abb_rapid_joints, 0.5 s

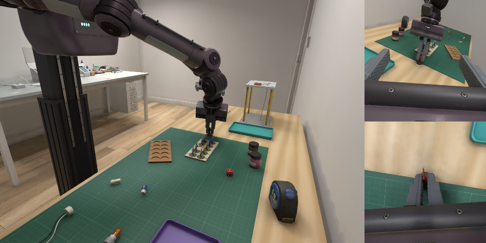R joints 78 -19 -125 33 -46 34 -126, 530 159 24, -12 35 -93, 97 23 -4, 7. L joints 2 73 -34 79 -12 69 -129, 460 343 140, 39 -92 -7, -91 -40 15, 110. Torso joints 775. Camera 748 -544 326, -41 84 -35, 90 44 2
T_ROB_R: MoveAbsJ [78.2,-19.0,-124.7,32.9,-45.6,33.8,-125.7], vmax, fine, tool0;
T_ROB_R: g_MoveTo 7.0;
T_ROB_L: MoveAbsJ [1.7,72.8,-34.2,78.9,-11.5,69.4,-128.6], vmax, fine, tool0;
T_ROB_L: g_MoveTo 110.0;
Set_torso [775.3];

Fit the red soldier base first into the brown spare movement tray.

T_ROB_R: MoveAbsJ [79.5,-17.0,-123.0,36.4,-46.2,32.1,-125.6], vmax, fine, tool0;
T_ROB_R: g_MoveTo 6.4;
